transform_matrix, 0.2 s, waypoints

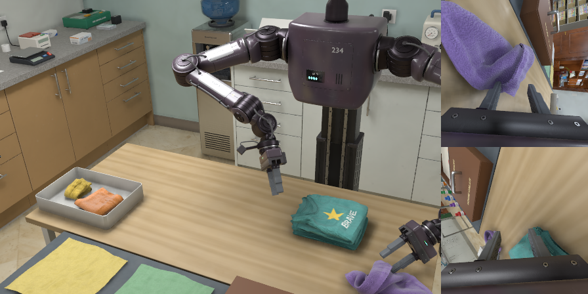R 437 -44 159, 49 42 -77, -59 -49 -64, 50. L 483 312 46, 63 -62 -47, 14 -51 85, 48. Base. Camera 1587 424 985, -76 -44 -47, -47 88 -5
right matrix: 0.645 -0.586 0.491 0.437 -0.764 -0.493 0.416 -0.044 -0.002 -0.643 -0.766 0.159; gripper: 0.050
left matrix: 0.768 0.136 0.626 0.483 0.597 -0.507 -0.622 0.312 0.232 0.851 -0.470 0.046; gripper: 0.048
base: 0.000 0.000 0.000

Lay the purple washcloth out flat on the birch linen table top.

right matrix: 0.645 -0.586 0.491 0.437 -0.764 -0.493 0.416 -0.045 -0.002 -0.643 -0.766 0.159
left matrix: 0.767 0.129 0.628 0.476 0.598 -0.499 -0.627 0.318 0.233 0.857 -0.460 0.045
base: 0.000 0.001 0.000
